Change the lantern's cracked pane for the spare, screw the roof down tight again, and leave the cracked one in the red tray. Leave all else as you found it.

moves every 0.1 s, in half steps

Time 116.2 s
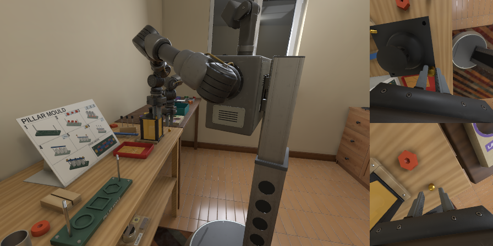C517 R474604566500600500556500583036e526510584 L459577516500600500579500439018e460479460

L502502502500618500500e502494500
L502502502500618500500e502492498
L502502502500610500510
L502502502500572500500
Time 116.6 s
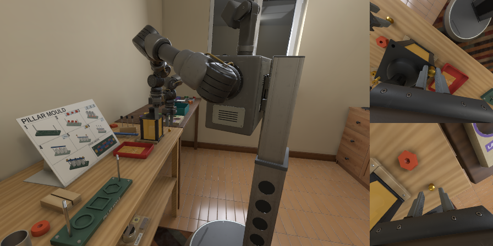C517 R474604566500600500556500583036e526510584 L459577516500600500509500400018e460478460

L502502500500524500500
L500502500500460500500
L500502500500412500500
L498502498500388500500
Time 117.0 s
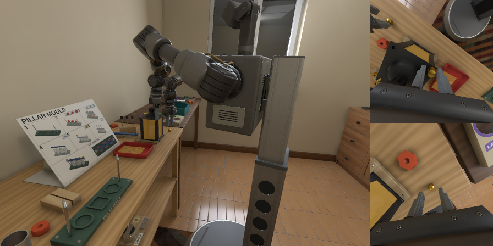C517 R474604566500600500556500583036e526510584 L459577517500600500526500403028e460480460

L500502500500382500500
L500502500500382500500
L500502500500382500500
L500502498500382500500
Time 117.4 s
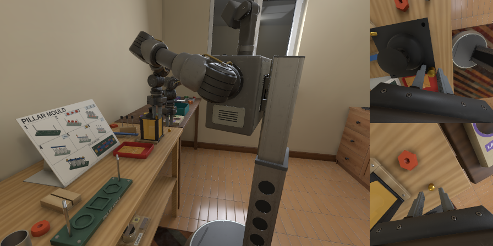C517 R474604566500600500556500583036e526510584 L459577517500600500589500455028e456486459

L500504498500386500500
L500502500500384500500e494508496
L500502500500382500500e498500498
L502502500500384500500e500494498
